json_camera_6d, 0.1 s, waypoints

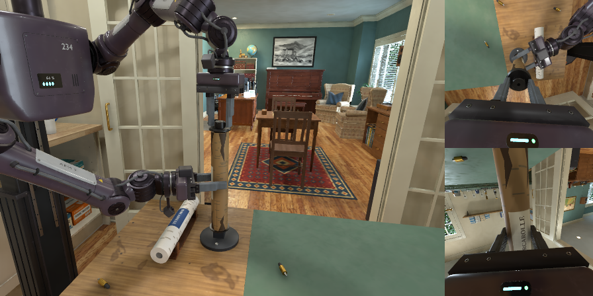R -5 91 696, 98 -4 18, -18 -29 94, 46. L -6 -68 649, -1 96 29, -93 -12 36, 38. Base. Camera 473, 1 -96 -29
{"right": {"position": [-0.005, 0.091, 0.696], "rotation": [-0.012, 0.957, 0.290, -0.180, -0.288, 0.941], "gripper": 0.046}, "left": {"position": [-0.006, -0.068, 0.649], "rotation": [-0.378, 0.262, -0.888, -0.926, -0.121, 0.359], "gripper": 0.038}, "base": [0.000, 0.000, 0.000]}

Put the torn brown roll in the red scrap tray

{"right": {"position": [-0.006, 0.091, 0.695], "rotation": [-0.010, 0.958, 0.287, -0.189, -0.283, 0.940], "gripper": 0.040}, "left": {"position": [-0.006, -0.068, 0.649], "rotation": [-0.368, 0.262, -0.892, -0.930, -0.120, 0.348], "gripper": 0.000}, "base": [0.000, 0.000, 0.001]}
